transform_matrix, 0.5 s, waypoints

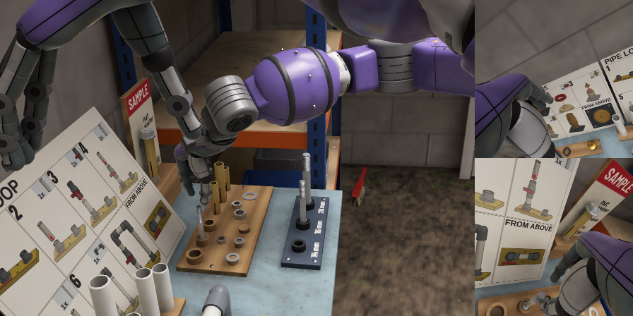R 572 -474 110, 0 0 -100, 56 -83 0, 14, tips 15 26 124, 15 67 126, 7 43 74, -10 40 66. L 602 4 448, 0 0 -100, -100 0 0, 96, tips 15 12 123, 21 -106 124, 4 -106 125, -13 -107 122. Base. Camera 527 356 597, -4 -89 -45, -99 8 -7
right matrix: 0.829 0.559 -0.001 0.572 0.559 -0.829 0.000 -0.474 -0.001 0.000 -1.000 0.110; gripper: 0.014; thumb: 0.015 0.026 0.124; index: 0.015 0.067 0.126; middle: 0.007 0.043 0.074; ring: -0.010 0.040 0.066
left matrix: 0.000 -1.000 -0.003 0.602 -1.000 0.000 -0.001 0.004 0.001 0.003 -1.000 0.448; gripper: 0.096; thumb: 0.015 0.012 0.123; index: 0.021 -0.106 0.124; middle: 0.004 -0.106 0.125; ring: -0.013 -0.107 0.122
base: 0.000 0.000 0.000

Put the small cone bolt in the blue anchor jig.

right matrix: 0.829 0.559 -0.002 0.571 0.559 -0.829 0.000 -0.474 -0.002 -0.001 -1.000 0.076; gripper: 0.002; thumb: 0.015 0.034 0.124; index: 0.016 0.056 0.126; middle: 0.006 0.043 0.074
